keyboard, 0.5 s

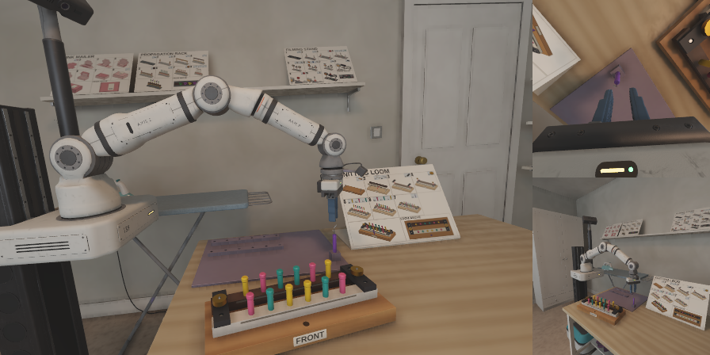R 197 249 737, 0 100 -1, -43 0 -90, 25. Base. Camera 406, -1 15 99, 100 6 0

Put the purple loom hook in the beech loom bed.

> d2 f4 w3 q1
